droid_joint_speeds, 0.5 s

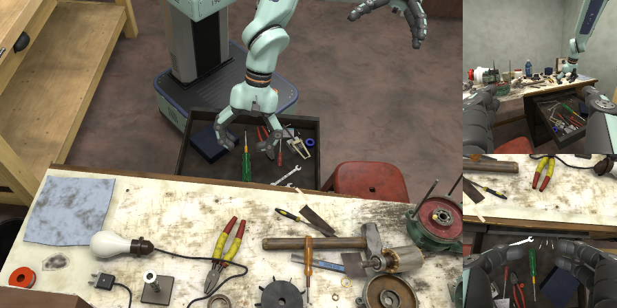R joints -33 70 -62 118 89 17 46, 550 -396 732, 18 -36 -92, -76 -65 10, 53, tips 0 -38 161, 15 37 164, -15 37 164. L joints 23 55 1 112 60 80 -104, 583 85 871, 34 -94 -7, -94 -34 5, 152, tips 0 92 177, 15 -91 178, -15 -91 178. Torso joints 477. Camera 959 -797 1533, -43 37 -83, 66 75 -1

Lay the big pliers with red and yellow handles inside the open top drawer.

[0.34, 0.20, -0.36, -0.68, -1.02, 0.81, 0.75, 0.65, 0.000, 0.000, 0.000, 0.000, 0.000, 0.000, 0.000, 0.000, 0.000, 0.00, -0.01, 0.00, 0.00, 0.00, 0.00, 0.00, 0.00, 0.000, 0.000, 0.000, 0.000, 0.000, 0.000, 0.000, 0.000, 0.000, -0.003]
